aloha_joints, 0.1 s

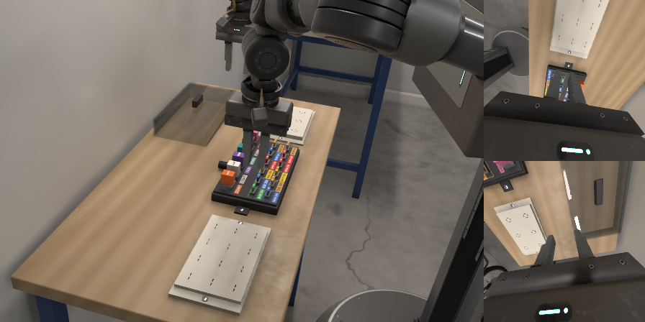R joints 115 34 -122 98 -70 18 77, 548 -296 151, -1 0 -100, 96 -27 0, 38. L joints 112 21 -112 106 -71 15 69, 506 158 152, 0 0 -100, 96 -26 0, 16. Torso joints 713. Camera 551 938 639, -2 -85 -53, -100 -1 7
[1.948, 0.369, -1.961, 1.856, -1.231, 0.269, 1.197, 0.14, 2.001, 0.589, -2.129, 1.705, -1.223, 0.313, 1.338, 0.34, 0.713]

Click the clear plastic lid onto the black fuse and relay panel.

[1.966, 0.461, -2.016, 1.812, -1.232, 0.280, 1.054, 0.14, 1.978, 0.514, -2.144, 1.551, -1.217, 0.358, 1.268, 0.34, 0.712]
